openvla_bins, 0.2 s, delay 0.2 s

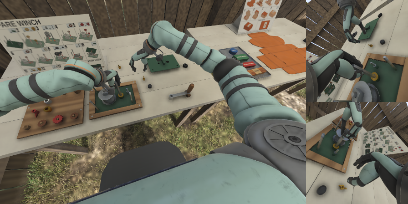R -71 -172 539, -3 50 87, -100 -7 0, 37, tips 12 14 104, 20 64 105, 5 64 105. L -175 -81 487, -2 42 91, -23 88 -42, 5, tips 13 -30 104, 21 -46 105, 6 -48 105. Base. Camera 500, 4 -50 -87

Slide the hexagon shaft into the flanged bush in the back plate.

128 128 128 128 128 128 117 128 128 128 128 128 128 128 128 128 128 128 128 128 128 128 34 128 130 128 128 126 128 128 127 128 128 128 128
